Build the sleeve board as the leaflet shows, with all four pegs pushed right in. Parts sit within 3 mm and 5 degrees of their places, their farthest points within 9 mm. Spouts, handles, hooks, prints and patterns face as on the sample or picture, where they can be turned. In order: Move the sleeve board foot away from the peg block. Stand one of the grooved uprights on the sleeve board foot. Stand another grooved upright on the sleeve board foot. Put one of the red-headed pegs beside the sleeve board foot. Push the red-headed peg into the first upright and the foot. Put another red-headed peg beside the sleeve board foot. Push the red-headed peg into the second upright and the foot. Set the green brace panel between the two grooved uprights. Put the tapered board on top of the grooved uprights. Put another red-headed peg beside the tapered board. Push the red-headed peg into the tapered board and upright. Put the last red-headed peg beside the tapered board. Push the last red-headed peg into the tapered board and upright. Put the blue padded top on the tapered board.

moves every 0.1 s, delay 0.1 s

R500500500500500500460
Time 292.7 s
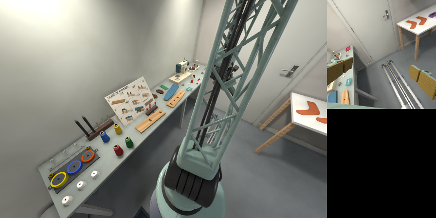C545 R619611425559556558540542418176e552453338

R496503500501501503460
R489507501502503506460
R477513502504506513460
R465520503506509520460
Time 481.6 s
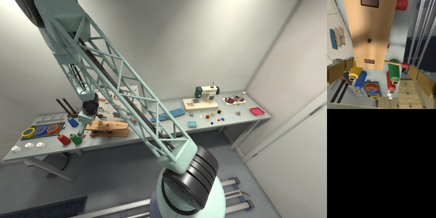C545 R351687382450587501497500400171e424502357

hold
hold
hold
R502498501499500500471
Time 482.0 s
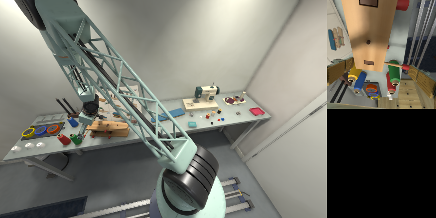C545 R350688382450587502497500400171e423503357

R504495502
R503495502
R501497500
hold
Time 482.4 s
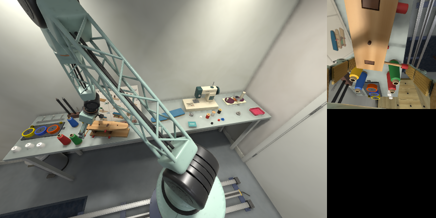C545 R351687382450587501497499400161e425502357

R501501500500500500500
R500502499
hold
R500502501499500500460
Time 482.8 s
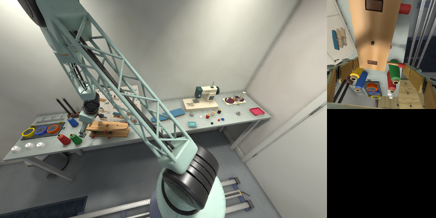C545 R352686382450587502497500400143e425501357

R501500507499500500460
R503498514499500500460
R503498515499500500460
R502500511499500500466
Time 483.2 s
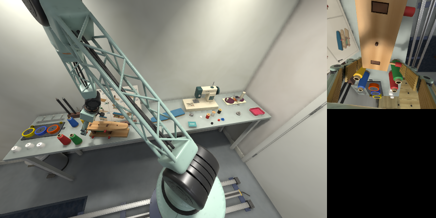C545 R352685386450587502497500400119e426501359

hold
R500503501
hold
hold
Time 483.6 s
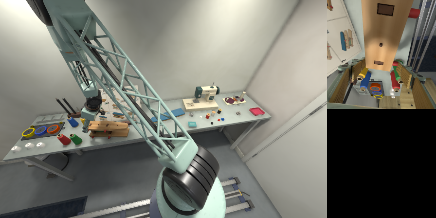C545 R353684388450587502497500400104e428501360

R500506500
R500509500
R500511499
hold
R500508499
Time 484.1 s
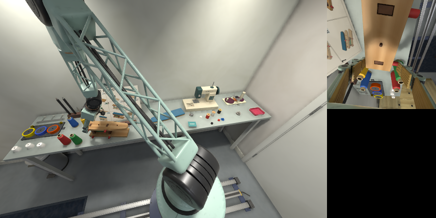C545 R352684388450586502497501400104e427501360

R500503499
hold
R500502499
hold
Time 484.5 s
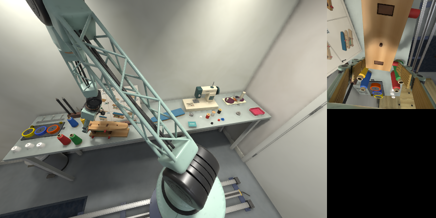C545 R353684388450586502497500400104e428501360

hold
R500503499499500499517
hold
hold
R500500500
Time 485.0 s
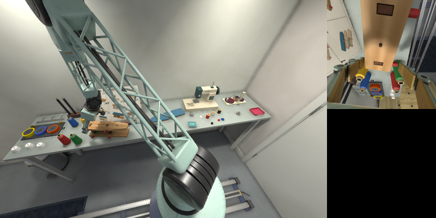C545 R353685388450587502497500400122e427501360

R500498500
R500492500
R500485500
R500479500
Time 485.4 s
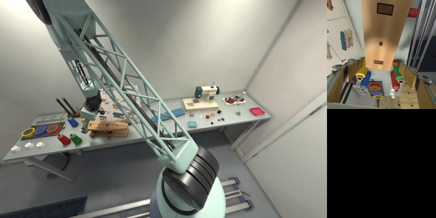C545 R353683388450587501496500400121e428500360

R500480500
R500488499
R500497500
hold
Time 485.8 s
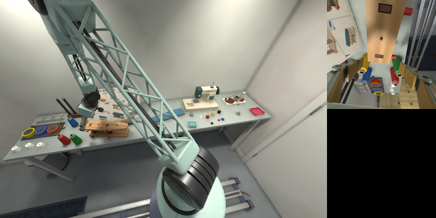C545 R353676388450587501497500400121e432495357

hold
R508499503499504500497
R517499508498509500500
R532499514496516500500
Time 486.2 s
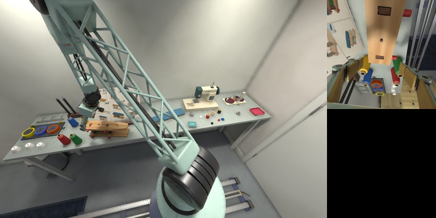C545 R355676389451587503492499400121e432494357

R544500519495523500500
R553500522494527500500
R556501523494529499500
R558502523494530499500
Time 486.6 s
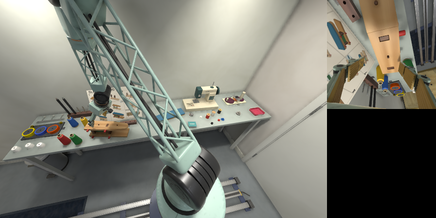C545 R372676396452587511463491407118e440491361

R558503523495531498500
R558503523496531498500
R558504522497531497500
R558506522498530497500
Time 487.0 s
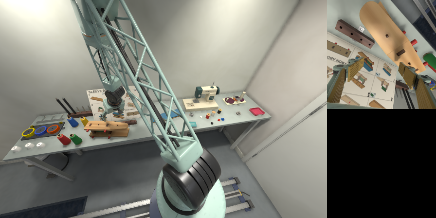C545 R397677406459588523427484434118e450487366

R558508521499530496500
R559510521499530496500
R559510519500529495500
R559511519501529494500
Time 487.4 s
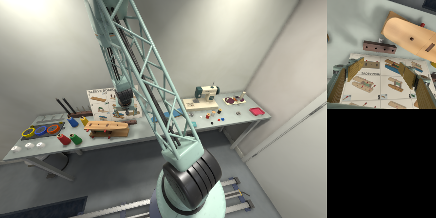C545 R422680415474590534405483473118e456487371

R559512518502529494500
R559512518502528493500
R560512517502529493500
R559512516503529492500
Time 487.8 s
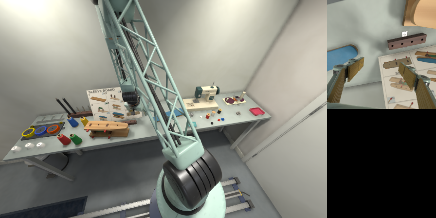C545 R448685423495591541402488514118e460490377

R560512516504529492500
R559512515503529491500
R560512514503528491500
R559511513504528491500
